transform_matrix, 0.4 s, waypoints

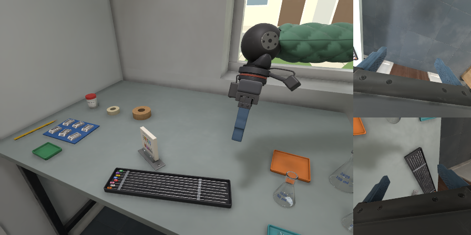R 663 -540 154, 9 39 -92, 3 92 40, 110. L 713 -44 299, 0 0 -100, 0 100 0, 110. Camera 660 -105 435, 31 -81 -50, -94 -34 -3
right matrix: -0.996 0.029 0.087 0.663 0.061 0.918 0.392 -0.540 -0.069 0.395 -0.916 0.154; gripper: 0.110
left matrix: -1.000 -0.001 -0.002 0.713 -0.001 1.000 0.003 -0.044 0.002 0.003 -1.000 0.299; gripper: 0.110

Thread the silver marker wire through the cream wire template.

right matrix: -0.997 -0.002 0.079 0.676 0.026 0.934 0.356 -0.523 -0.075 0.357 -0.931 0.172
left matrix: -1.000 -0.001 -0.002 0.714 -0.001 1.000 0.002 -0.044 0.002 0.002 -1.000 0.299
